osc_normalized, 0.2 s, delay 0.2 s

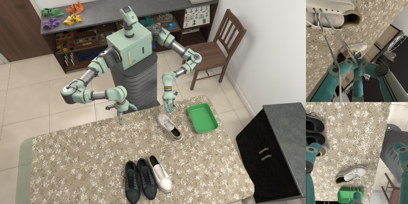R 377 -333 404, -1 1 -100, -63 77 1, 142, tips 0 -82 147, 71 41 146, -71 41 146. L 516 -42 287, 60 -41 -69, 73 64 25, 0, tips 0 7 148, 4 -2 147, -6 -1 148. Base. Camera 994 -568 1564, -41 32 -85, 64 77 -1

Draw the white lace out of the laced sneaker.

[0.000, 0.000, 0.000, 0.000, 0.000, 0.000, -1.00, 0.000, 0.000, 0.000, 0.000, 0.000, 0.000, 0.000, 0.000, 0.000, 0.000, 0.000, 0.000, 0.000, 0.000, 0.000, 0.42, 0.000, 0.000, 0.000, 0.000, 0.000, 0.000, 0.000, 0.000, 0.000, 0.000, 0.000, 0.000]
